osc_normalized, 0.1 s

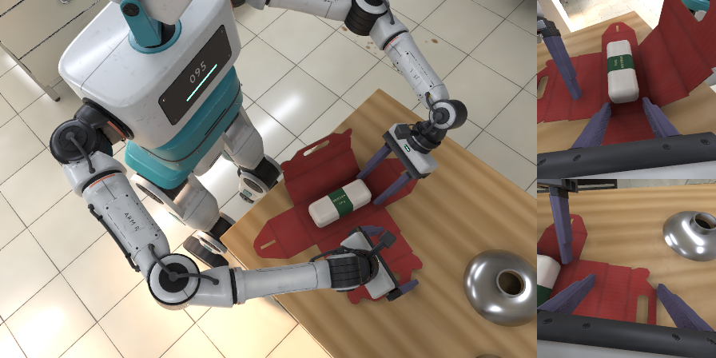R 628 -20 21, 25 52 -82, 88 -48 -4, 128. L 500 105 19, -31 -57 -76, -87 49 0, 66. Base. Camera 633 -328 1063, -32 28 -91, 82 56 -12

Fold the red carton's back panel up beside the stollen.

[-0.003, -0.002, 0.036, 0.000, 0.011, -0.003, -1.00, 0.000, 0.000, 0.000, 0.000, 0.000, 0.000, -0.03, 0.000, 0.000, 0.000]
